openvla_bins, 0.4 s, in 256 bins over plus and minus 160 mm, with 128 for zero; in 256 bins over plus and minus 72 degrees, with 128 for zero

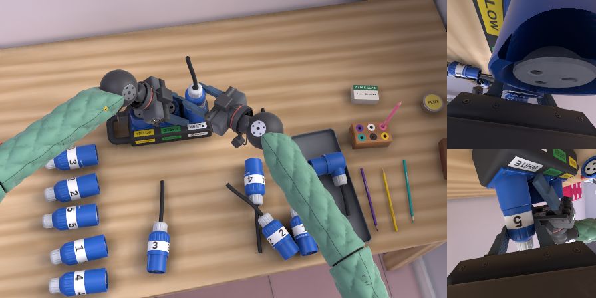R -71 -132 1372, -80 -43 42, -58 73 -35, 50. L -109 -98 1434, 63 20 75, -17 -91 39, 54. Camera 1346, 5 -40 -92

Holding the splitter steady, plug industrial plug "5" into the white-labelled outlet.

128 127 126 128 128 128 93 128 128 128 128 128 128 102
